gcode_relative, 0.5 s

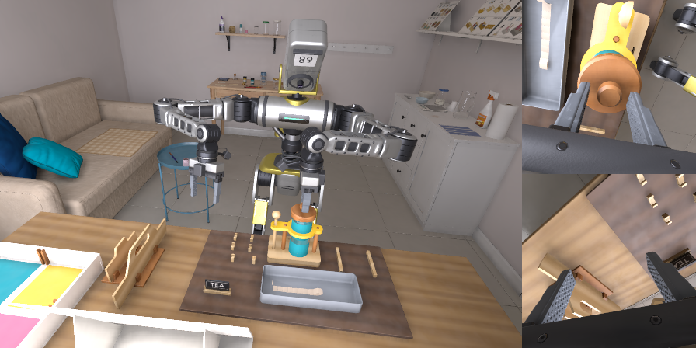R 430 -255 186, 24 -2 -97, 33 94 6, 84. L 449 74 221, 0 0 -100, -100 -8 0, 44. Base. Camera 1206 47 720, -87 -13 -48, -17 98 4

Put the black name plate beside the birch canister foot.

T1 G91 G1 X95.0 Y54.5 Z-48.0 A-4.8 B-10.3 C12.1 S84.3
T2 G91 G1 X-33.7 Y78.1 Z19.3 A0.3 B-1.6 C-1.3 S44.3
